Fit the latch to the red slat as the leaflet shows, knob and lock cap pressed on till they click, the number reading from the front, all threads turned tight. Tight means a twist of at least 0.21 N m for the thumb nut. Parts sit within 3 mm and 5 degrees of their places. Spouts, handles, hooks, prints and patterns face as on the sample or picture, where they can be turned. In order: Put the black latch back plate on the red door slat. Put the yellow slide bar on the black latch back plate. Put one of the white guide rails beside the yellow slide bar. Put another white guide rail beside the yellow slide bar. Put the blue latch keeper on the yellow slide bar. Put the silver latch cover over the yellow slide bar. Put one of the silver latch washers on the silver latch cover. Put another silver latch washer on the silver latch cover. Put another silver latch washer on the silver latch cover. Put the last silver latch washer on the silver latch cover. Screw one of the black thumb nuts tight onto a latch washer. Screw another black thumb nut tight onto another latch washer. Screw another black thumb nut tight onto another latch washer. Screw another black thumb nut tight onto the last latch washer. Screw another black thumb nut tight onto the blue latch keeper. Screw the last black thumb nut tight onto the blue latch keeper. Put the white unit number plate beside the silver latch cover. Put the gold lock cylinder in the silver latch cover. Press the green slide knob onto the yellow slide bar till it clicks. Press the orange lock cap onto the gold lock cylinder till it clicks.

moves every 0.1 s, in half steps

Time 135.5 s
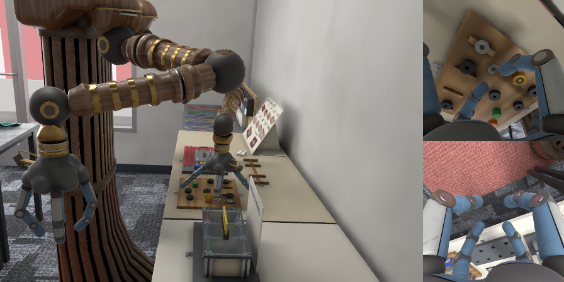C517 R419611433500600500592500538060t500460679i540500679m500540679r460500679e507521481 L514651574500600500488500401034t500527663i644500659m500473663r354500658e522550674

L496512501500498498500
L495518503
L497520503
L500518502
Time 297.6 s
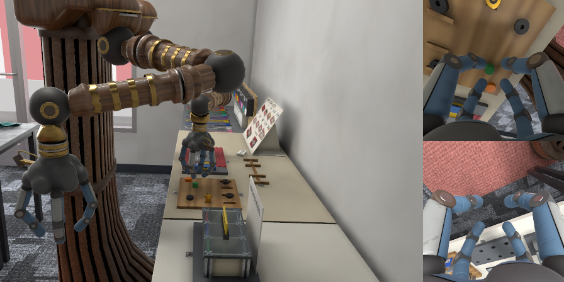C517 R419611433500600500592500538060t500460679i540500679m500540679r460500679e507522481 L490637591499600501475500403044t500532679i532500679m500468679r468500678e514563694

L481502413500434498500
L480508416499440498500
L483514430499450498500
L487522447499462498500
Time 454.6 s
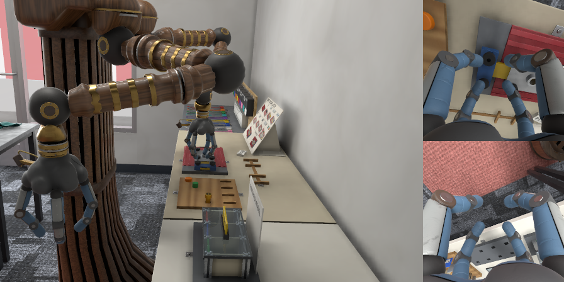C517 R419611433500600500592500538060t500460679i540500679m500540679r460500679e507522481 L493637657500600500411500546064t500542679i541500679m500459678r459500679e508505737

L549490566498464500500
L557498576498454500500
L563502584500448500500
L565502585500444500500
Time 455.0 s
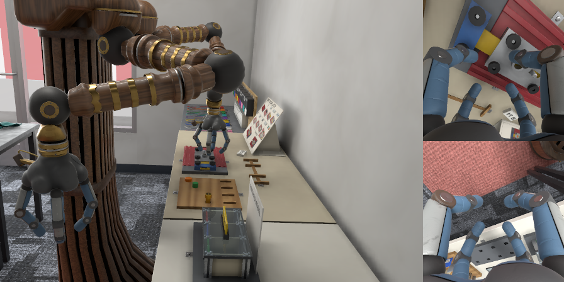C517 R419611433500600500592500538060t500460679i540500679m500540679r460500679e507522481 L506637674499600500401499511081t500551679i550500679m500450678r449500679e496498750

L566504583500440498500
L563506584500440498500
L563506584500440498500
L563504584500440498500
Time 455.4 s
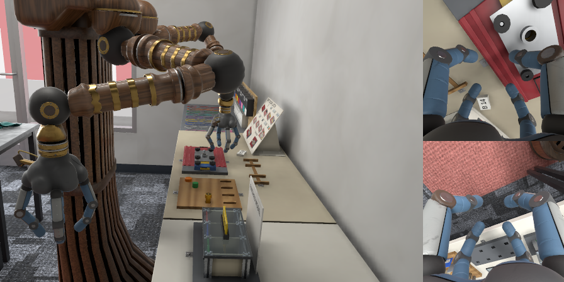C517 R419611433500600500592500538060t500460679i540500679m500540679r460500679e507522481 L521638692500600500406500465081t500551679i550500679m500450678r449500679e485498760

L564504582502440500500
L565506585502440500500
L565506585500442498500e476522521
L563506584500444498500e481524516
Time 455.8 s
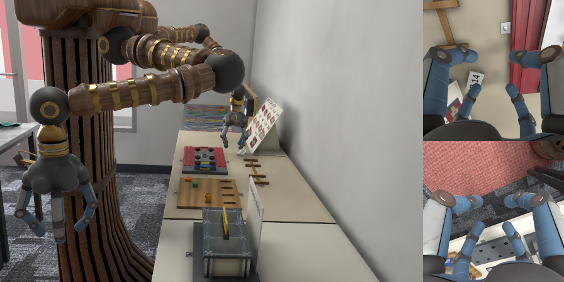C517 R419611433500600500592500538060t500460679i540500679m500540679r460500679e507522481 L536639711499600500431499427081t500551679i550500679m500450678r449500679e479500765

L560508579500450498500e492524508
L553514569500458498500e497528505
L542520554502468499500
L529528538502476499500
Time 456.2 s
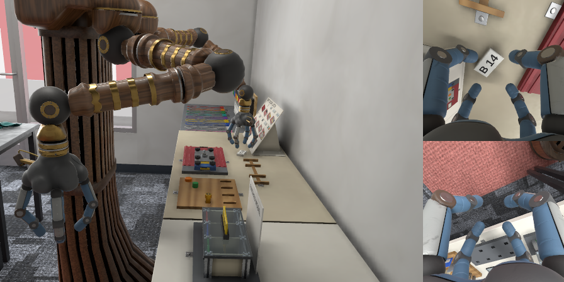C517 R419611433500600500592500538060t500460679i540500679m500540679r460500679e507522481 L546643724499600500454499411081t500551679i550500679m500450678r449500679e478506767

L515532520500484498500
L504530507500490498500
L498518501
hold
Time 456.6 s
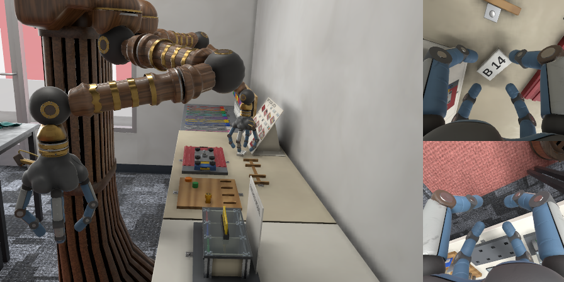C517 R419611433500600500592500538060t500460679i540500679m500540679r460500679e507522481 L548649727499600500462500407081t500551679i550500679m500450678r449500679e479511766

hold
hold
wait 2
L498498500
L499498498
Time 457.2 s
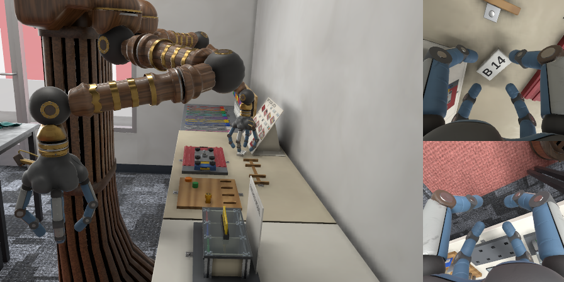C517 R419611433500600500592500538060t500460679i540500679m500540679r460500679e507522481 L548649727500600500462500408081t500551679i550500679m500450678r449500679e479511766

hold
hold
hold
L498504501500494500500
L496512501500492498500
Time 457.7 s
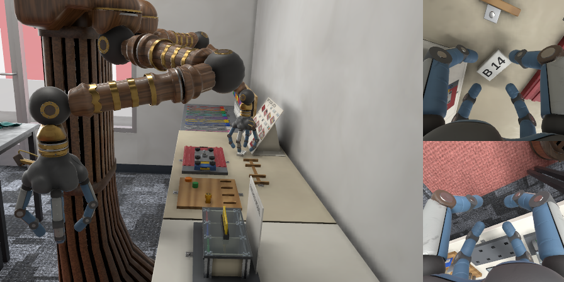C517 R419611433500600500592500538060t500460679i540500679m500540679r460500679e507522481 L548649726500600500463500407081t500551679i550500679m500450678r449500679e479511766

L496518499500494498500e498526501
L498522500e493538504
L498520501e493540502
L498516501e496534501
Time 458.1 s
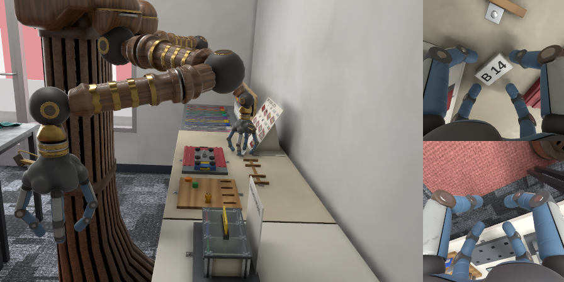C517 R419611433500600500592500538060t500460679i540500679m500540679r460500679e507521481 L548653726500600500466500406081t500551679i550500679m500450678r449500679e477517767

L498512500
L498510500
hold
hold
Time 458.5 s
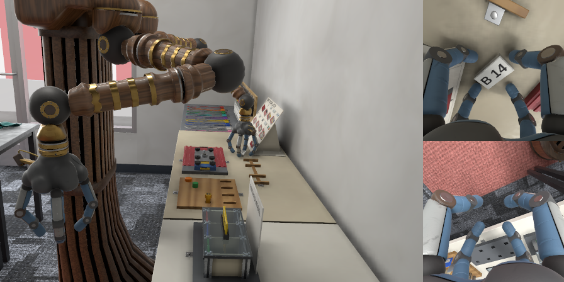C517 R419611433500600500592500538060t500460679i540500679m500540679r460500679e507522481 L548656726500600500466500406081t500551679i550499679m500450678r449500679e477520767

hold
Lt500497500i497501500m500502500r502500500
Lt500495500i495501500m500504500r505500500
Lt500495500i495500500
Lt500495500i495500500m500504500r505500500
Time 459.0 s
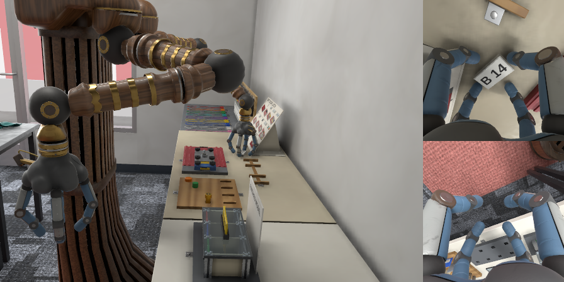C517 R419611433500600500592500538060t500460679i540500679m500540679r460500679e507522481 L548656726500600500466500406073t500546679i546500679m500453678r454500679e477520767

Lt500495500i495500500m500504500r505500500
Lt500495500i495500500m500504500
Lt500495500i495500500m500504500r505500500
Lt500501500i495500500m500499500r505500500
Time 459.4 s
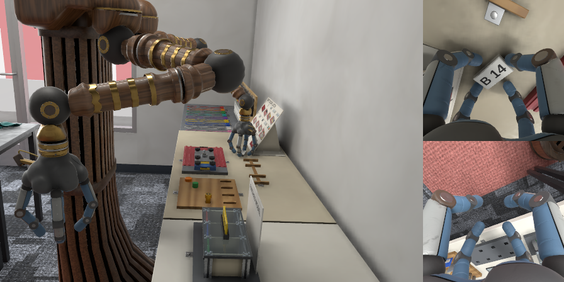C517 R419611433500600500592500538060t500460679i540500679m500540679r460500679e507522481 L548656726500600500466500406067t500541679i540500679m500455679r459500679e477520767

Li495500500
Li495500500r505500500
Li495500500r505500500
Li495500500r505500500
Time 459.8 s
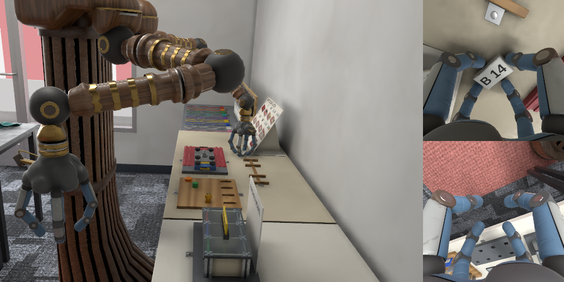C517 R419611433500600500592500538060t500460679i540500679m500540679r460500679e507522481 L548656726500600500466500406070t500543679i534500679m500454679r465500679e477520767

Li494500500r505500500
Li494500500r505500500
Li494500500r505500500
Li494500500r505500500
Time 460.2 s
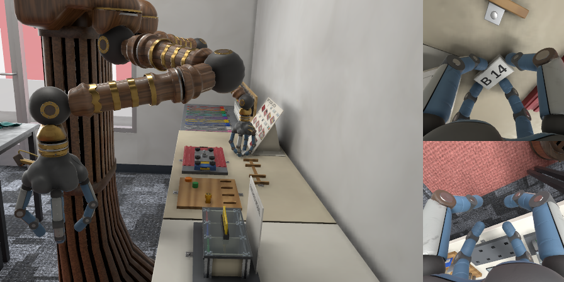C517 R419611433500600500592500538060t500460679i540500679m500540679r460500679e507522481 L548656726500600500466500406070t500543679i529500679m500454679r470500679e477520767

Li494500500r505500500
Lt500497499i496500498m500503499r503500498
Lt500493498i491500495m500509498r509500496
Lt500490497i486500492m500514496r514500493
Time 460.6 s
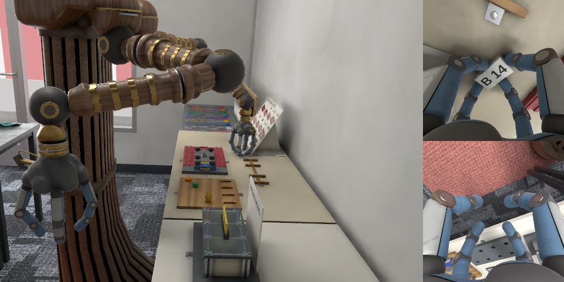C517 R419611433500600500592500538060t500460679i540500679m500540679r460500679e507522481 L548656726500600500466500406066t500541678i526500679m500456678r471500679e477520767

L498498501t500490497i485500492m500514496r515500493
L498484501
L498470501
L489464501500498500500
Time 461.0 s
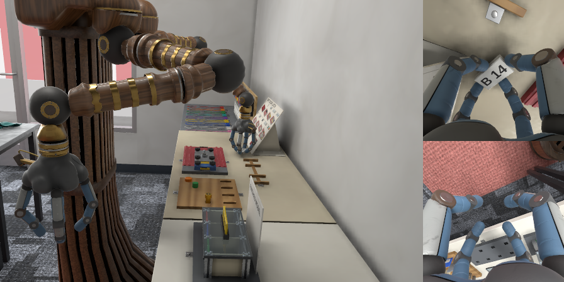C517 R419611433500600500592500538060t500460679i540500679m500540679r460500679e507522481 L548652726500600500466501406065t500541679i526500679m500456678r471500679e476518768

L475464500500494502500
L459466500500492500500
L440472499498488500500
L421478503500484500500
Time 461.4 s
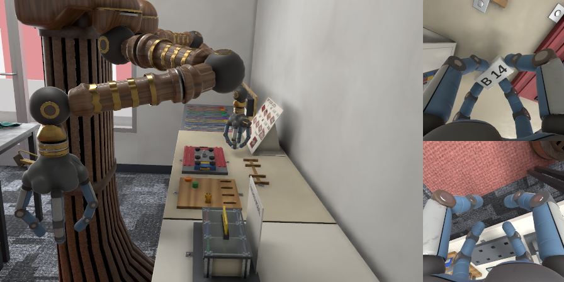C517 R419611433500600500592500538060t500460679i540500679m500540679r460500679e507522481 L538645726501600500474500404065t500541679i526500679m500456678r471500679e470511771

L406482503500480502500
L402486504500478502500
L401488501500478500500
L401490501500478500500
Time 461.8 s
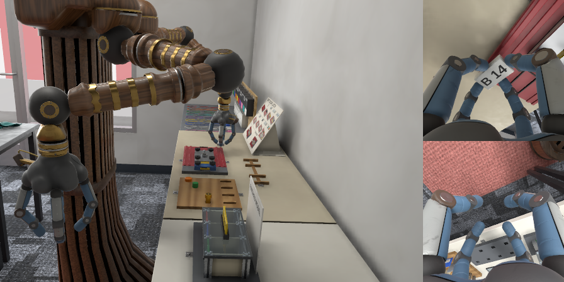C517 R419611433500600500592500538060t500460679i540500679m500540679r460500679e507522481 L516642727501600501490501401065t500541679i526500679m500456678r471500679e457505777

L402492502498478501500e430492523
L413496502498482501500e435502519
L423502501500484502500
L442512500500488502500t500491496i487500493m500514495
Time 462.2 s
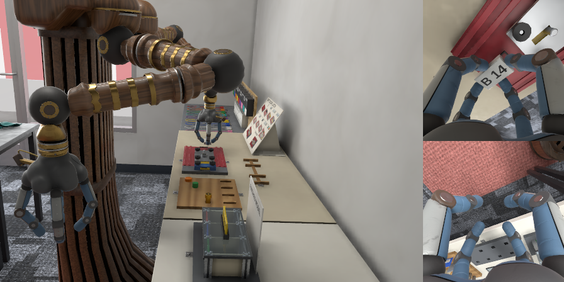C517 R418611433500600500592500538060t500460679i540500679m500540679r460500679e507522481 L498642727500600500504500400065t500541679i526500679m500456678r471500679e442504782

L461522500500492502500
L477528500500494502500
L492528500e486542505
L498516501e484536504
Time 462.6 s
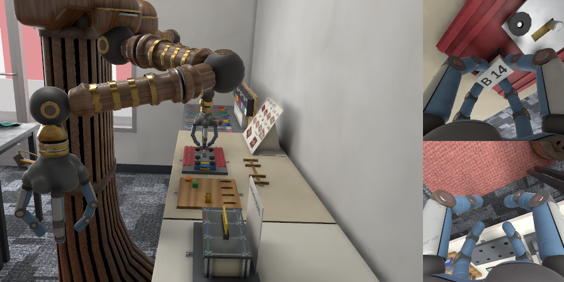C517 R419611433500600500592500538060t500460679i540500679m500540679r460500679e507522481 L494648727499600499507500400065t500541678i526500678m500456678r471500679e437510783

Le496514501
hold
hold
L501504496502502500500
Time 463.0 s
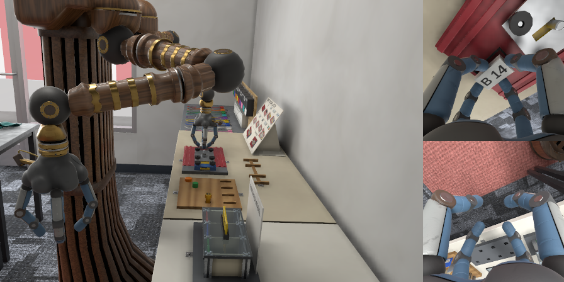C517 R419611433500600500592500538060t500460679i540500679m500540679r460500679e507522481 L494648727499600500507500400065t500541678i526500678m500456678r471500679e436512784

L503508495
L501510496502502500500i487500494
L499510498
L498508500
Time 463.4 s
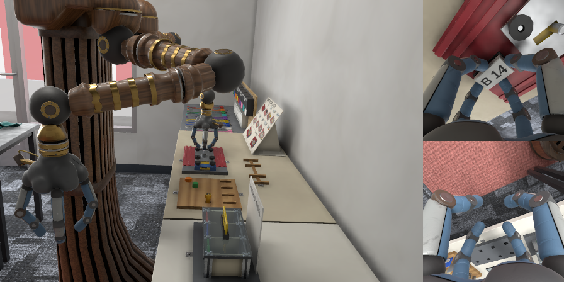C517 R419611433500600500592500538060t500460679i540500679m500540679r460500679e507522481 L495650726499600501506501400065t500541678i526500678m500456678r471500679e438514783

L498504501500500498500
hold
L498500500
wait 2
L498498500t500493498i491500496m500511497r511500495
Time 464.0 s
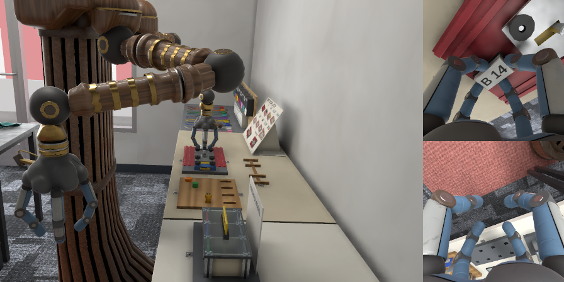C517 R419611433500600500592500538060t500460679i540500679m500540679r460500679e507522481 L495651726499600501506501400065t500541678i526500678m500456678r471500679e438515783

Lt500498499i497500499m500504499r504500498
Lt500501500i501500500m500499500r499500500
Lt500501500i501500500m500499500r499500500
Lt500502500i502500500m500498500r498500500
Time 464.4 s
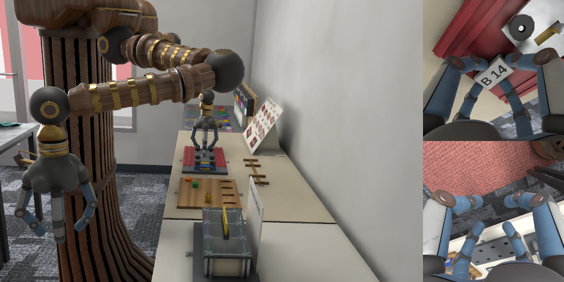C517 R419611433500600500592500538060t500460679i540500679m500540679r460500679e507522481 L495651726499600501506501400068t500542678i528500679m500454679r469500679e438515783

L498498500t500502500i502500500m500498500r498500500
Lt500506500i507500500m500495500r493500500
Lt500511500i518500500m500490500r483500500
Lt500508500i520500500m500492500r482500500
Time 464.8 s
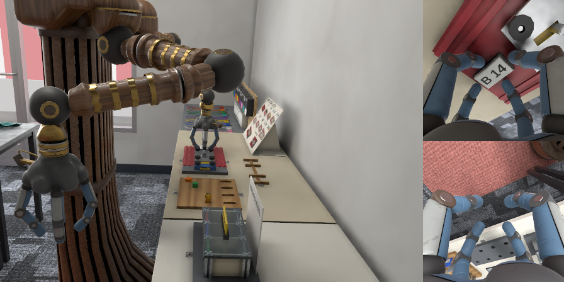C517 R419611433500600500592500538060t500460679i540500679m500540679r460500679e507522481 L495651726499600501506501400084t500551678i539500679m500447679r459500679e438515783

Lt500503500i516500500m500496500
L498498500t500501501m500501500
L498490500m500503500
L498482500m500504500
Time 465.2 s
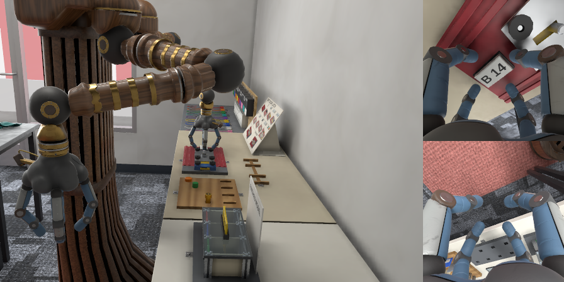C517 R419611433500600500592500538060t500460679i540500679m500540679r460500679e507522481 L495649726499600501506501400085t500552679i551500679m500447679r449500679e438514783

L498476500
L498476501t500499500
L498486501
Lt500499500
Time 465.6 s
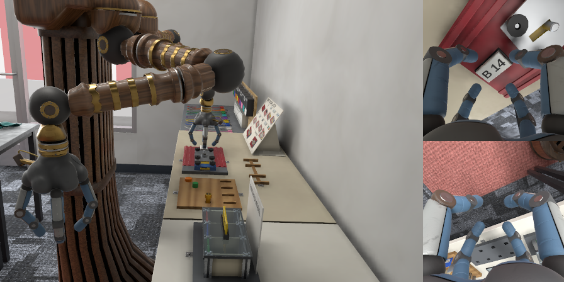C517 R419611433500600500592500538060t500460679i540500679m500540679r460500679e507522481 L495646726500600501506501400082t500551679i551500679m500449679r449500679e437511783

hold
hold
L500486494t500494500i494500500m500505500r506500500
L500472484t500489500i488500500m500511500r512500500
L500468461500502500500t500488500i488500500m500512500r513500500
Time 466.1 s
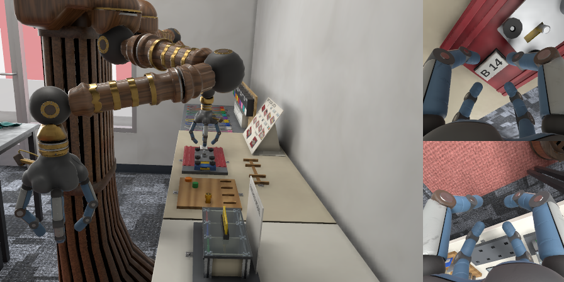C517 R419611433500600500592500538060t500460679i540500679m500540679r460500679e507522481 L495642724500600501506501400067t500543679i543500679m500456679r457500679e438509783

L502474436t500488500i487500500m500512500r513500500
L504482410500502500500i493500500m500511500r506500500
L504490394500504500500t500494500i494500500m500505500r506500500
L505492384500504500500t500496500i495500500m500505500r504500500
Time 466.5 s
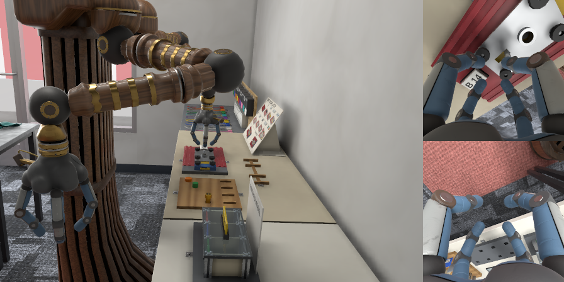C517 R419611433500600500592500538060t500460679i540500679m500540679r460500679e507522481 L496638703500600501503501400046t500533679i534500679m500467679r466500679e450513780

L506494380500504500500t500491496i487500494m500511495r514500494
L504494377498504500500t500499500i498500500m500502500r502500500
L504494379498504500500i501500501r499500501
L504494379500504500500e602560433
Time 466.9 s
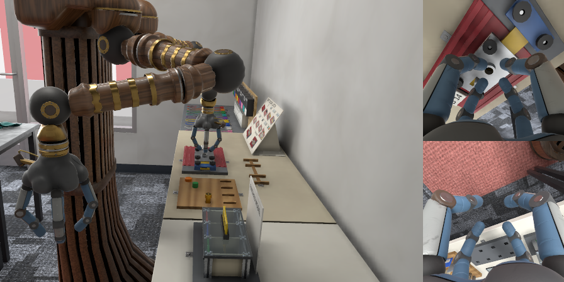C517 R419611433500600500592500538060t500460679i540500679m500540679r460500679e507522481 L498637676500600501500501400040t500530679i529500679m500470678r471500679e471525770

L504494379500506500500
L504496379498506500500r499500500
L504496379498504500500
L506494380498504500500
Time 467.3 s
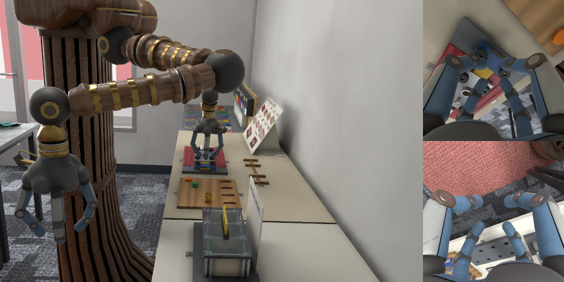C517 R419611433500600500592500538060t500460679i540500679m500540679r460500679e507522481 L499636649499600501497501400042t500531679i530500679m500469679r469500679e493536751

L506494380498506500500
L504494381498506500500e569540390
L504494381e560540387
L504494381498504500500
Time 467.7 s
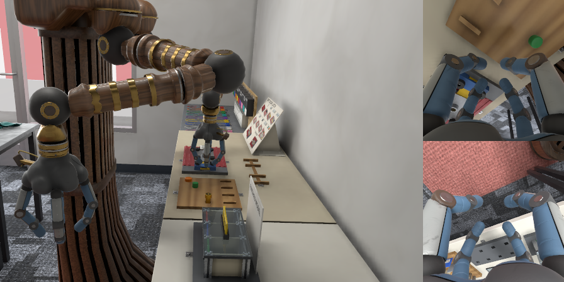C517 R419611433500600500592500538060t500460679i540500679m500540679r460500679e507522481 L501635622499600501493501400042t500531679i530500679m500469679r469500679e510545726

L504494379498506500500
L506494380499506498500
L504494381
L505494382498504500500e523516384
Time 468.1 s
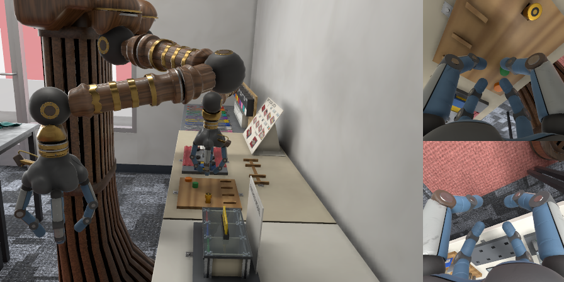C517 R419611433500600500592500538060t500460679i540500679m500540679r460500679e507522481 L502634595499600501490501401042t500531679i530500679m500469679r469500679e520548698

L505494384
L504498394496504499500
L503504408
L503514431497502497500
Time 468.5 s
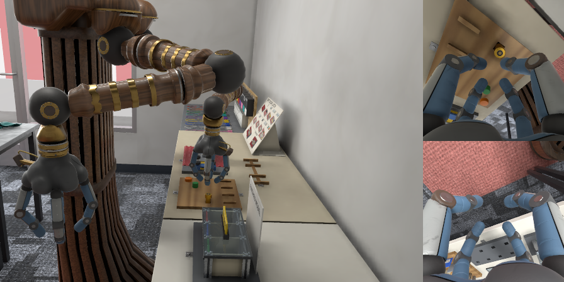C517 R419611433500600500592500538060t500460679i540500679m500540679r460500679e507522481 L503635572499600501487501401042t500531679i530500679m500469679r469500679e522550675

L502524453499502498500
L502530476
L500528494
L498516501
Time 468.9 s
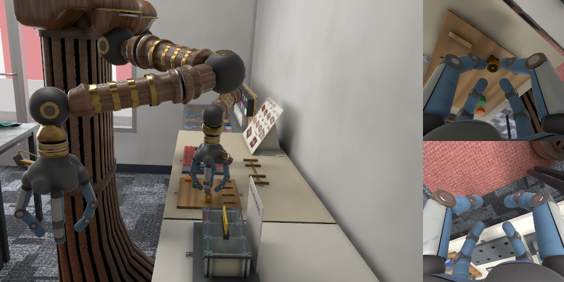C517 R419611433500600500592500538060t500460679i540500679m500540679r460500679e508522481 L504641566499600501487501401042t500531679i530500679m500469679r469500679e521552667

L499506504
L500500502
hold
hold
L497504505498500500500
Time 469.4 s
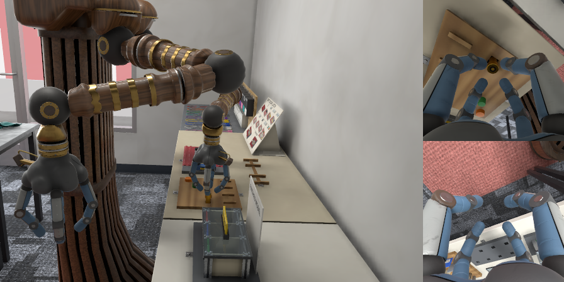C517 R419611433500600500592500538060t500460679i540500679m500540679r460500679e507522481 L504641566500600501487501401042t500531679i530500679m500469679r469500679e521553667

L496510507498498500500
L497516505
L497520503
L498520501
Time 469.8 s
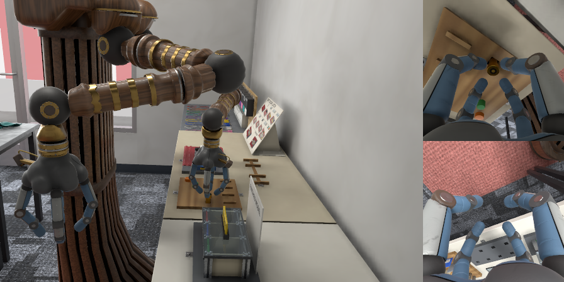C517 R419611433500600500592500538060t500460679i540500679m500540679r460500679e507522481 L504645567500600500488500401042t500531679i530500679m500469679r469500679e520555668

L500516502
L500510502
L498506501
hold
